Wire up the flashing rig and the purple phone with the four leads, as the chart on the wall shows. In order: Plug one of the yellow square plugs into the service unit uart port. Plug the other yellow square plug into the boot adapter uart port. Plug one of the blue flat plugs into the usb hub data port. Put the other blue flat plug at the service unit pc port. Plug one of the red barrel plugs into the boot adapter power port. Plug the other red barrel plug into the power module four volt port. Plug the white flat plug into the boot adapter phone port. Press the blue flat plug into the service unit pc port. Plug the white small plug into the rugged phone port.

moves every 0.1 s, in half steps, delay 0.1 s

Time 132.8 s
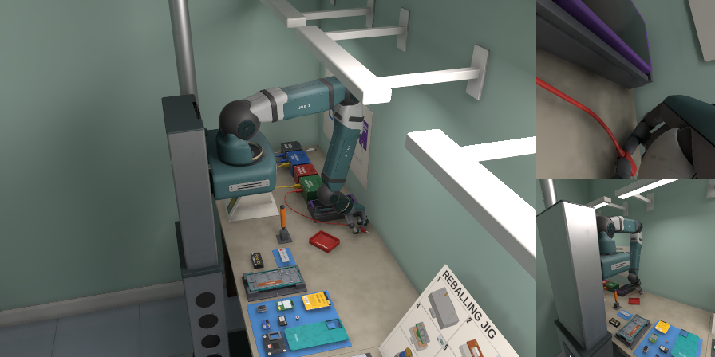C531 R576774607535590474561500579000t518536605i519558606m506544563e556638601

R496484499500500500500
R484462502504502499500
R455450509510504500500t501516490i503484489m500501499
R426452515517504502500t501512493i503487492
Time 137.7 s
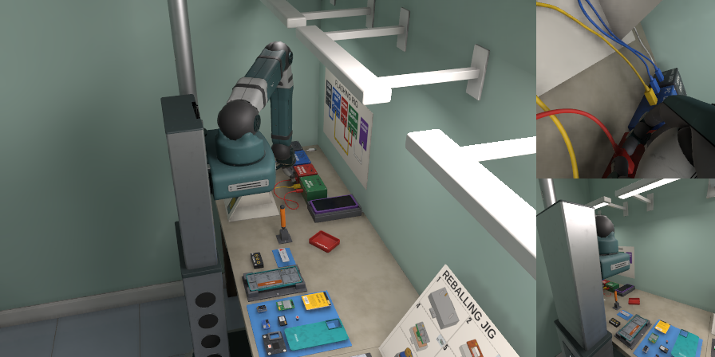C531 R519767684541591502481506598000t521536606i519558607m506545562e505628647

R504502499
R498502499500500502500
hold
R500502498500500500500
hold
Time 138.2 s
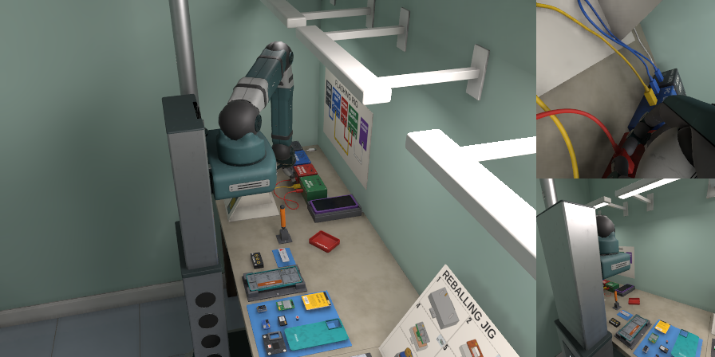C531 R519767684541591503481506598000t521537606i519558608m506545562e505627648

hold
R500502498t500511493i502488493
Rt501500500i500499500
Rt500498500i500502500
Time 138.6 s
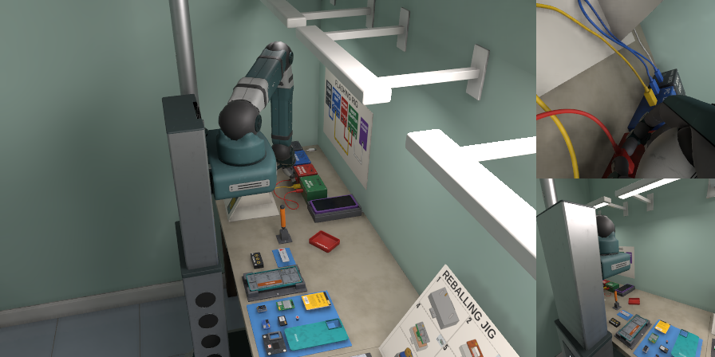C531 R519767684541591503481506598001t521536606i519558608m506545562e504627648

R500496500t500495501i499504500
R499478504500498500500t498489500i499511499m500499503
R499458513501496498500t497488500i498513499m500499506
R496454542503492495500t497491501i499509500
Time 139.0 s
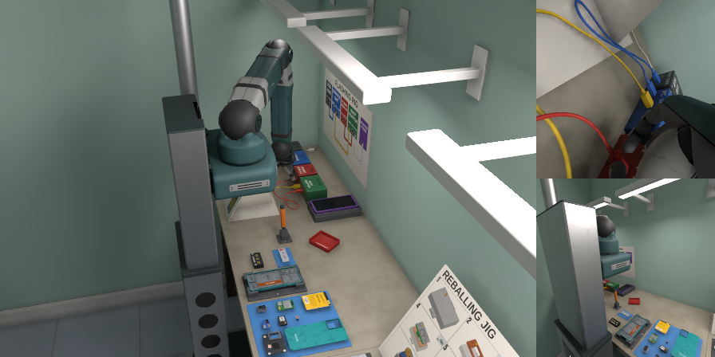C531 R519761686542591504479505598017t519525607i517570607m506544566e504623647

R497456573505490495500t498496500i499503500m500500506
R510458594m500500506
R524456601501498498500t499500499m500500505
R534456603m500500503
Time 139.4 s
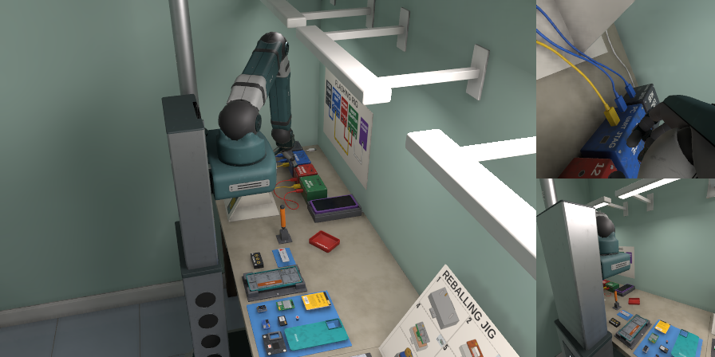C531 R522751707544590508475504597020t517523606i517571608m506544573e501619646

R540456601
R540456601500502500500m500500501
R540456601
R540456601
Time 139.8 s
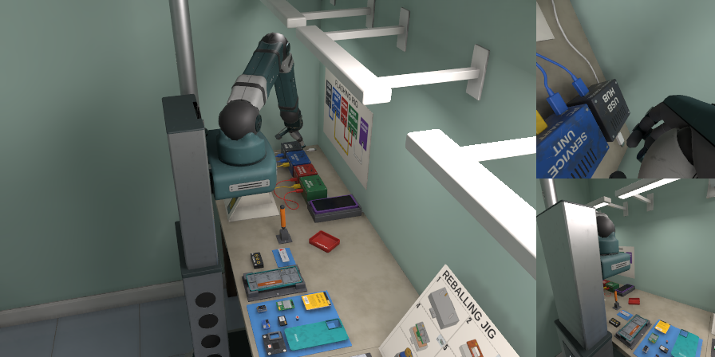C531 R532742729544590506476505597020t517523606i517571608m506544574e502621647

R538456600500500498500
R535458597501498498500
R532462591501496496500
R529466581501496496500
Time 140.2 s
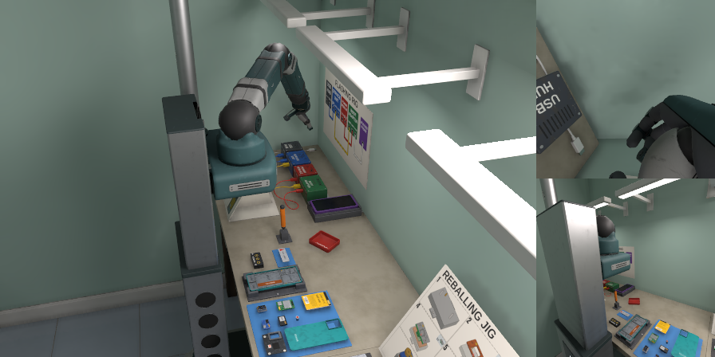C531 R540733750545589506474506596020t517523606i517571608m506544574e504633649

R524472568501496496500
R513484538
R503494514
hold
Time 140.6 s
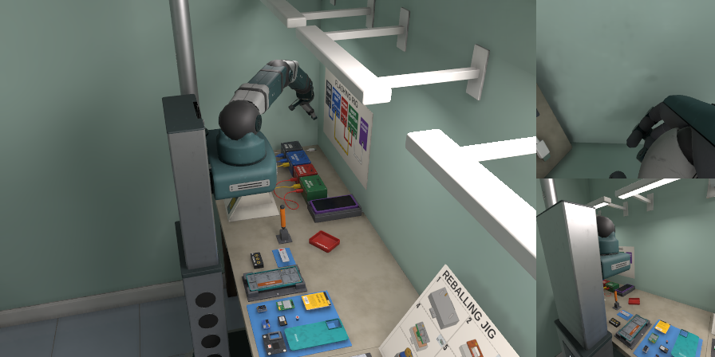C531 R542730757546588507473506596020t517523606i517571608m506544574e504643650

hold
hold
R500506500e498504499
R500520498e500518500
R500534498e500532500
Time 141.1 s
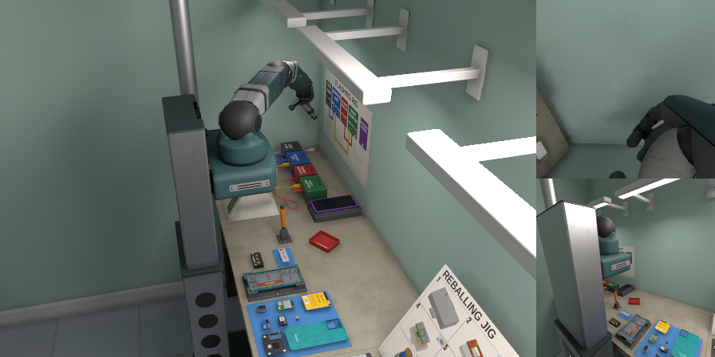C531 R542732757546588508473506596020t517523606i517571608m506544574e504645650

R500544500e500544500
R500552500e500552500
R500554500e500554500
R500546500e500546500
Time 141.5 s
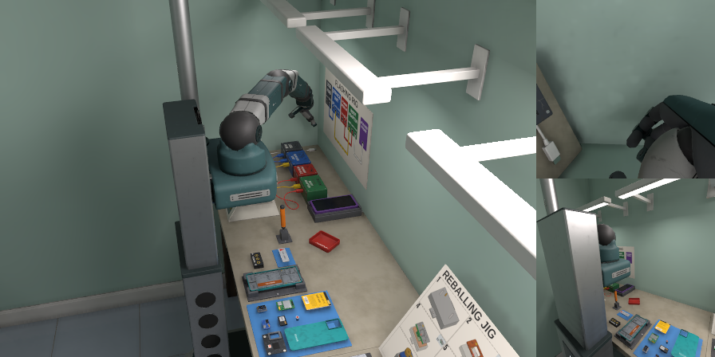C531 R542744757546588508473506596020t517523606i517571608m506544574e504656650

R500536500e500536500
R500528500e500530500
R500528500e500530498
R500532500e500532500
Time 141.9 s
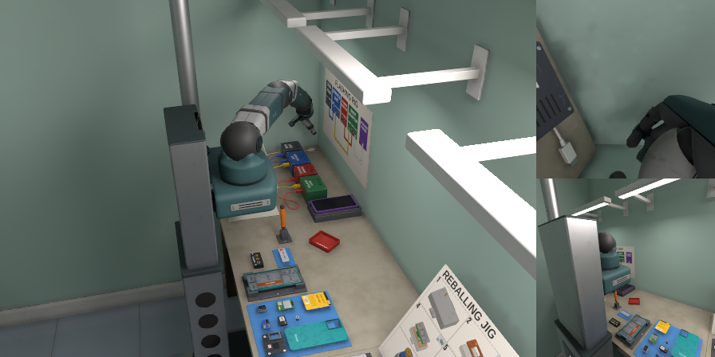C531 R542750757546588508473506596020t517523606i517571608m506544574e504664650

R500532500e500532498
R500530500e500530498
R500528498e500528500
R500528500e500528500
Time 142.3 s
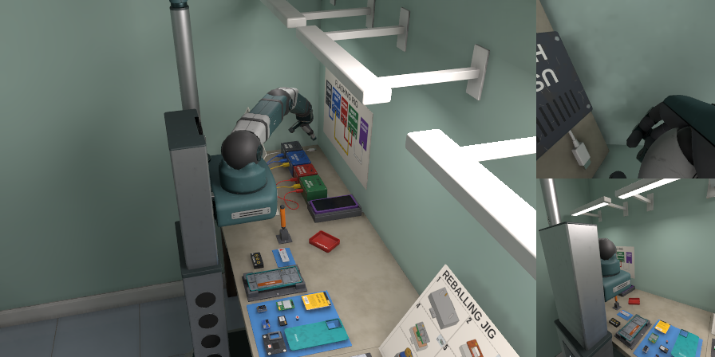C531 R542758757546588508473506596020t517523606i517571608m506544574e504671650

R500528500e500530498
R500520500e500522498
R502508500
Re500502498
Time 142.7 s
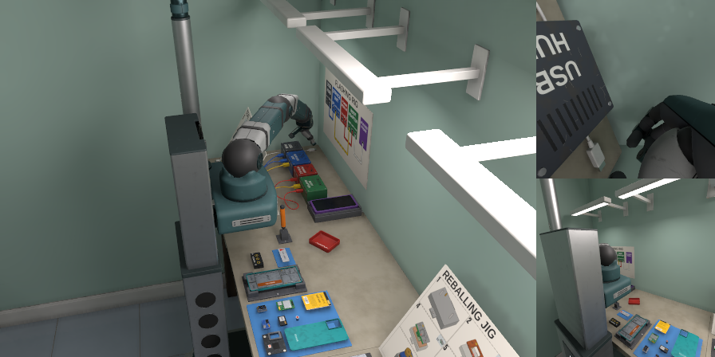C531 R542762757547588508473506596020t517523606i517571608m506544574e504675650

R500500498
hold
hold
R504522507506504501500
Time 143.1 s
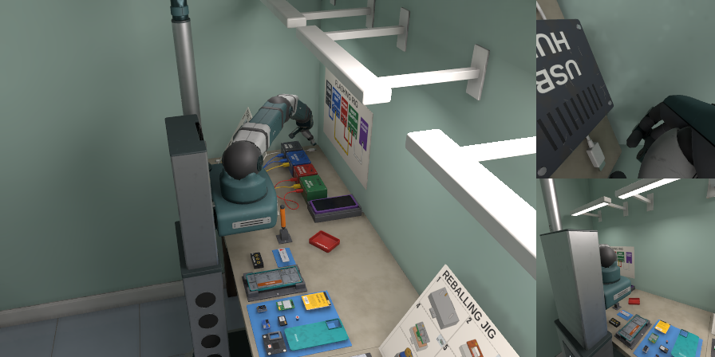C531 R542762757547588508473506596020t517523606i517571608m506544574e504675650

R507542513511508504500
R506548509509506502500
R503542503
R500534500
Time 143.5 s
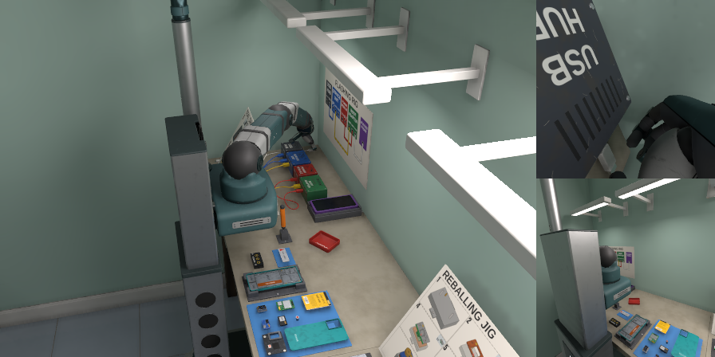C531 R543770759545588511477500597020t517523606i517571608m506544574e504686650

R500528500
R500516500
hold
hold
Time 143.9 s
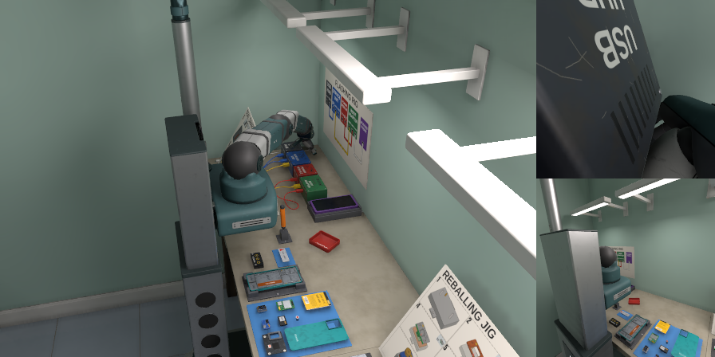C531 R543774759546588511477499597019t517523606i517571607m506544574e504691649

Rt501505501i501496501
hold
Rt501504500
Ri500495500
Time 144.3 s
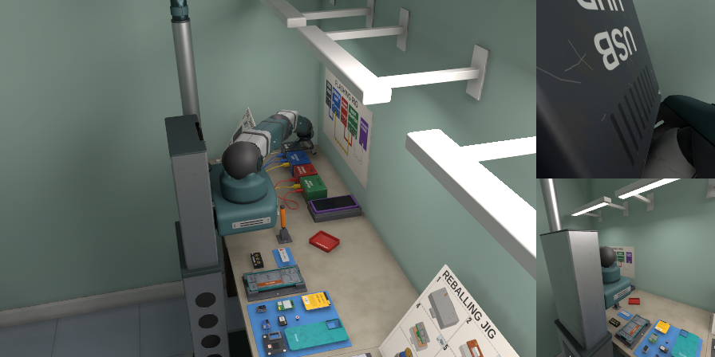C531 R543774759546588512477499597014t517527606i517568607m506544574e504691649

Rt500502500i500495500
Rt500497500
Ri501496500
Ri501496500
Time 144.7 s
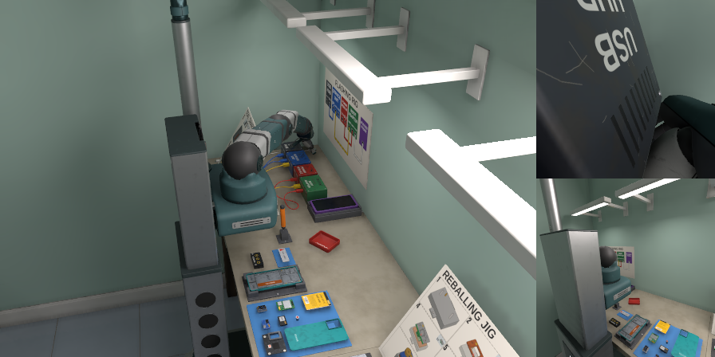C531 R543774759546588512477499597013t517526606i518564607m506544574e504691649

hold
Ri500496501
Ri500496501
Ri500496501
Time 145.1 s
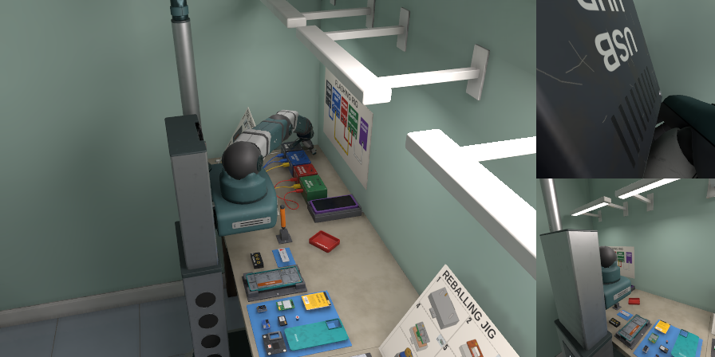C531 R543774759546588512477499597012t517525606i518560607m506544574e504691649

Ri501496501
Ri501496501
Ri500496501
Ri500496500
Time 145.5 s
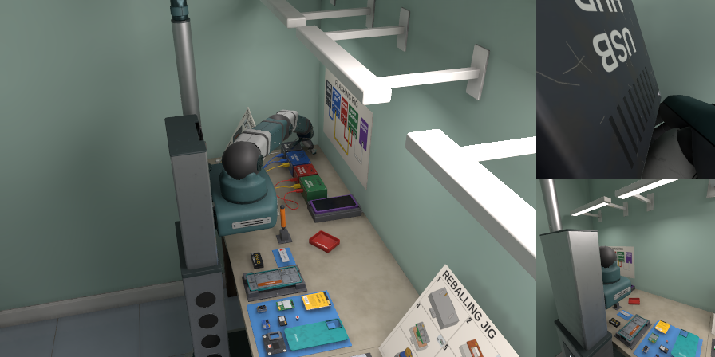C531 R543774759546588512477499597010t517525606i519556607m506544574e504691649

Ri500496500
Ri501496500
Ri500498501
Rt500509498i501494497m500500499
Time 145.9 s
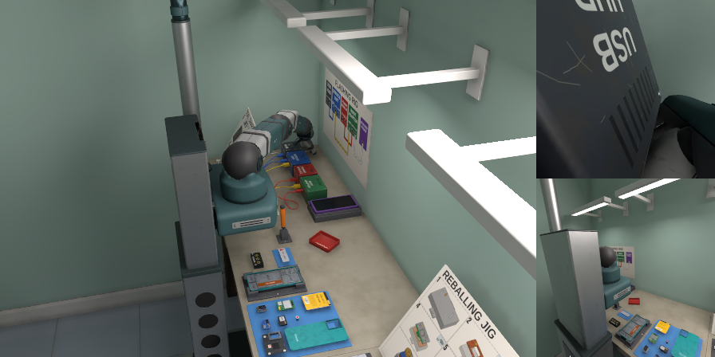C531 R543774759546588512477499597010t517524606i519554607m506544574e504691649

Rt501518493i502487491m500500497
Rt502523489i504482486
Rm500500497
Rt502522487i504477484m500500497
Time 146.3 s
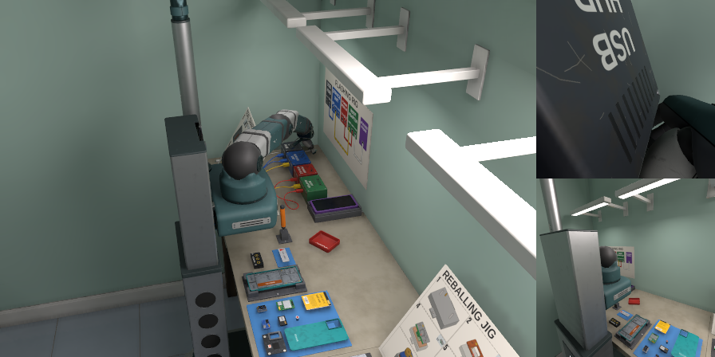C531 R543774759546588511477500597005t517530608i519556608m506544571e504691649

Rt503521487m500500497
Rm500500497
R502498500
R502476500501498498500t503520486i505476482m500500497
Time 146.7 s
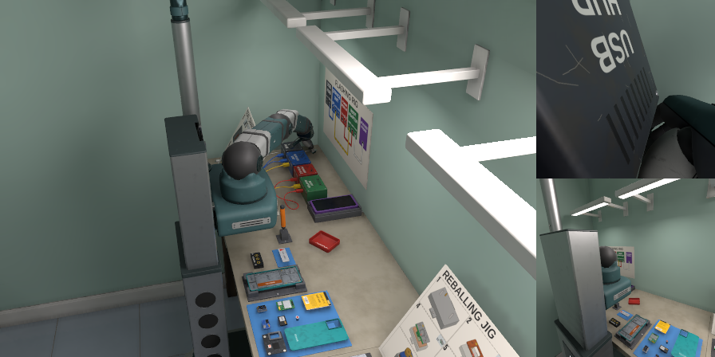C531 R543773759546588511476500597005t517531609i519556610m506544567e504689649

R500444502510492489500t502519486m500500497
R498416499521484477500t502515489i504480485m500500497
R495406497527480465500t501512490i504482487m500500497
R494406499532478460500t501515489i504480485m500501498
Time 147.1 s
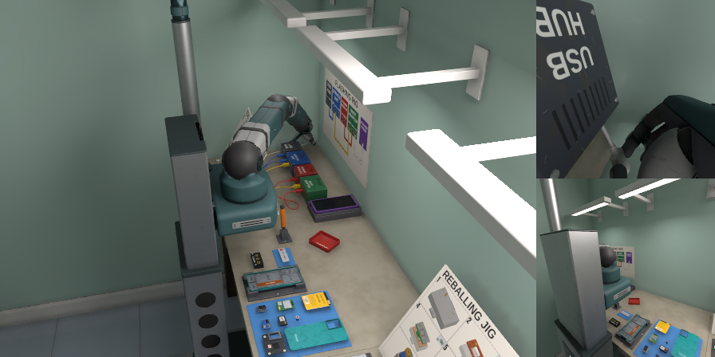C531 R543754760560574531463490593005t518531609i518556610m506544563e503667650

R494404499533480455500t501517488i505478483
R496402499532482453500t502519486i506476481
R498400499530486454500t502520486i506475480
R500400498528490454500
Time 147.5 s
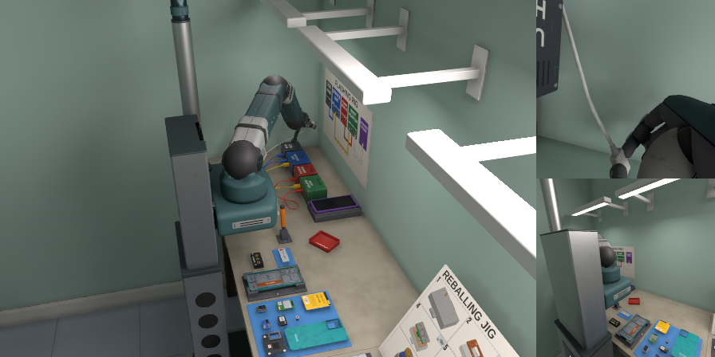C531 R542734760573544552449485585005t518531609i518556610m506545563e501652647

R500400500527492457500i506476481
R500400500526496461500
R500398500523498466500
R500398500519500469500
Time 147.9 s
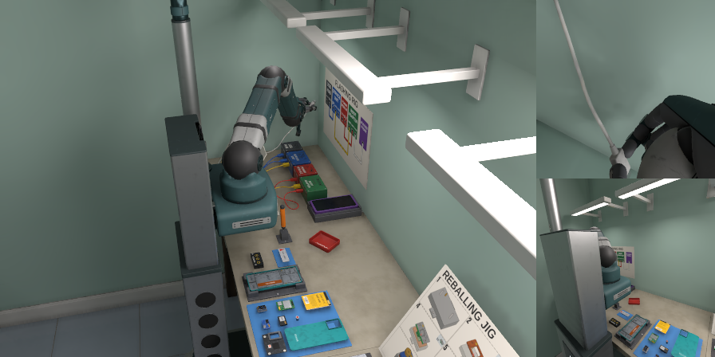C531 R542708761580508560441486580005t518531609i518556610m506545563e500644644

R498396499518500471500t501518486i506477482
R498398499516502474500t500516488i505479484
R500398498515502476500t500512490i504482487m500501499
R500396498515502476500t499508493i503485490
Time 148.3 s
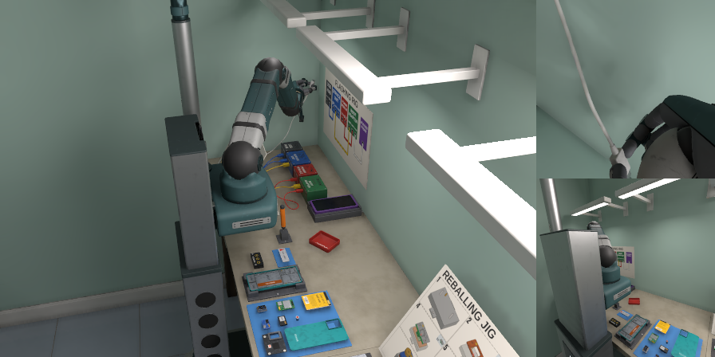C531 R541687760580487559440489579005t518531609i518556610m506545562e498636641

R499396496513504478500t499507493
R499396494512504481500
R500396490510504483500
R499398488507504488500m500500501
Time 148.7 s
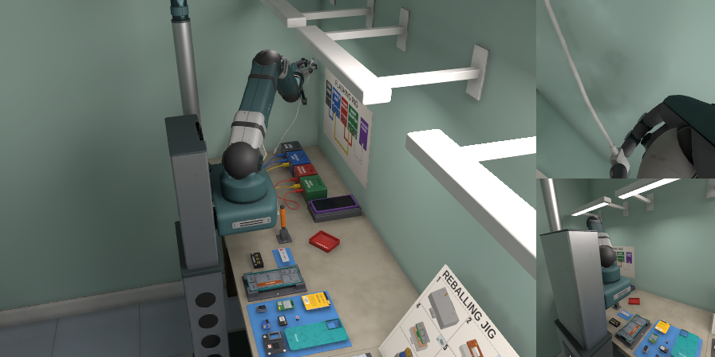C531 R541661759578469555440491580005t518531608i519556610m506546562e496628636

R499406488504502491500t499507494
R500418490504502491500
R502432491504502493500
R503446493503502495500
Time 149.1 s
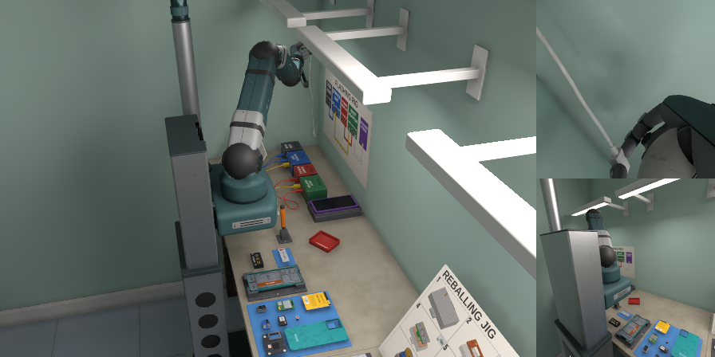C531 R541645757577464553441492581006t518531608i519556610m506546563e495621630

R501464494
R499484496500500498500
hold
hold
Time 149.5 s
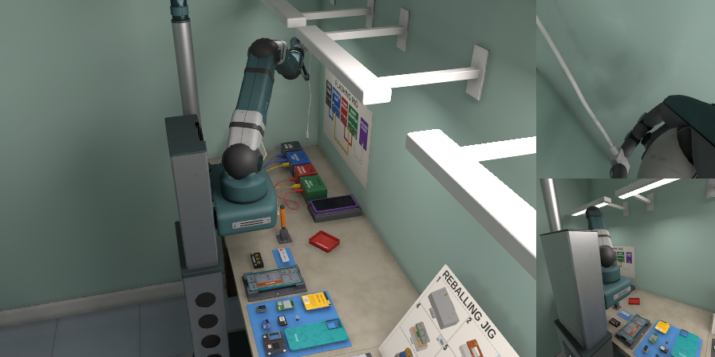C531 R541640756577463552442493581006t518531608i519556610m506546563e494619628

hold
hold
hold
hold
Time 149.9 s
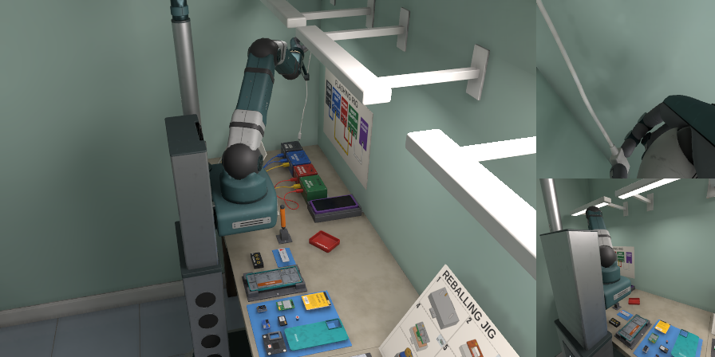C531 R541640756577462552442493581006t518531608i519556610m506546563e494619628

hold
hold
hold
hold
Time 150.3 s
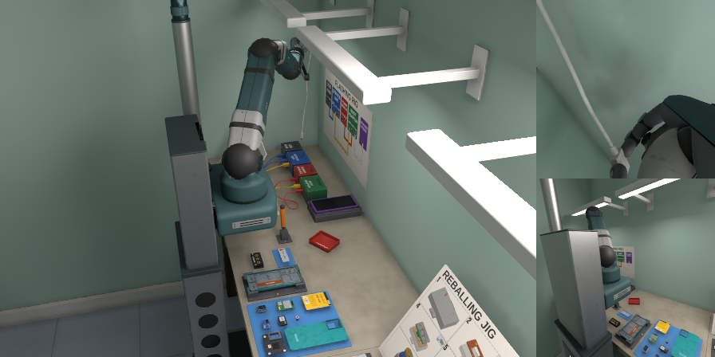C531 R541640756577462552442493581006t518531608i519556610m506546563e494619628

hold
hold
hold
hold
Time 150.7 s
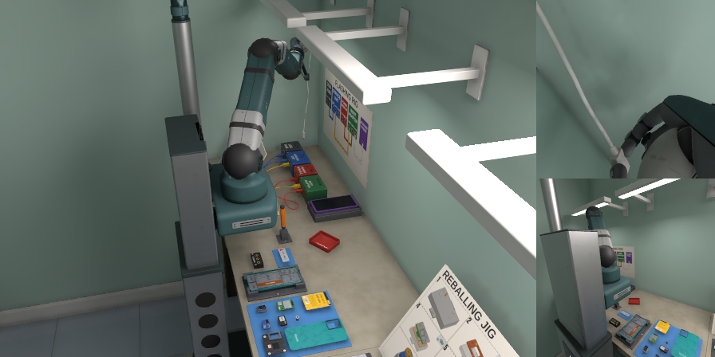C531 R541640756577462552442493581006t518531608i519556610m506546563e494619628

hold
hold
hold
hold
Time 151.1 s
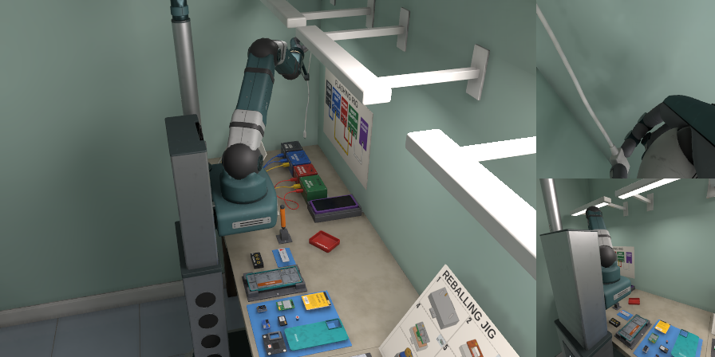C531 R541640756577462552442493581006t518531608i519556610m506546563e494619628

hold
hold
hold
hold
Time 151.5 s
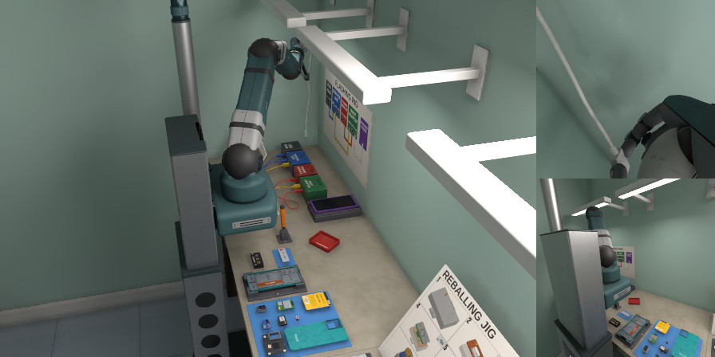C531 R541640756577462552442493581006t518531608i519556610m506546563e494619628

hold
hold
hold
hold
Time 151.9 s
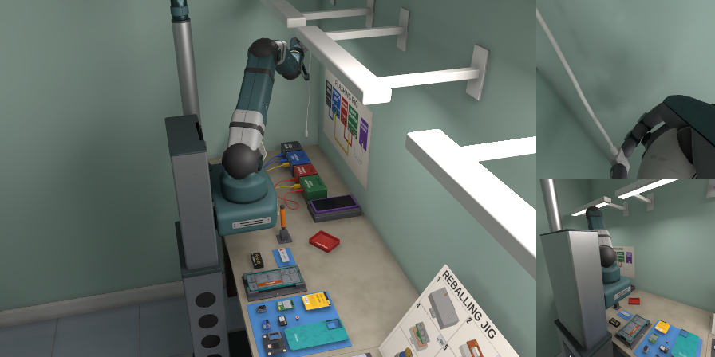C531 R541640756577462552442493581006t518531608i519556610m506546563e494619628

hold
hold
hold
hold
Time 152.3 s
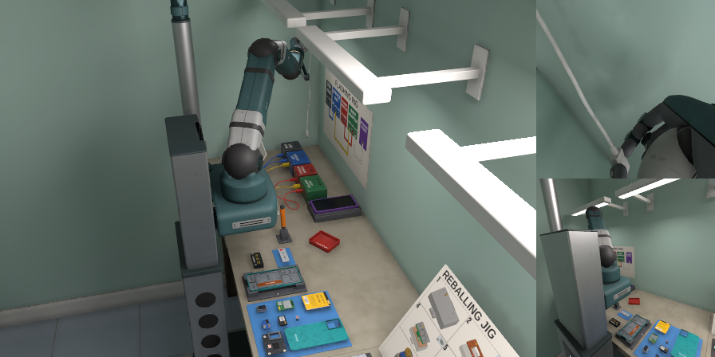C531 R541640756577462552442493581006t518531608i519556610m506546563e494619628

hold
hold
hold
hold
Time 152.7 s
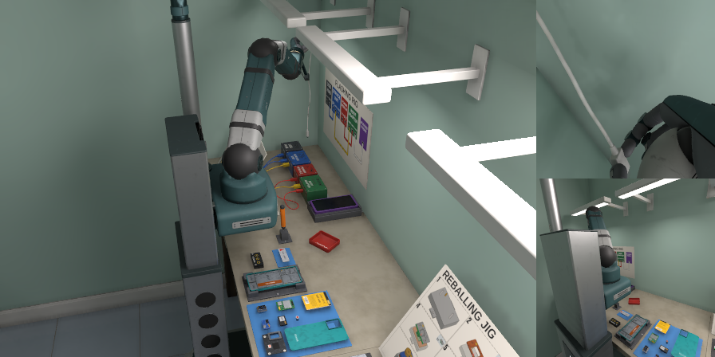C531 R541640756577462552442493581006t518531608i519556610m506546563e494619628

hold
hold
hold
hold
hold
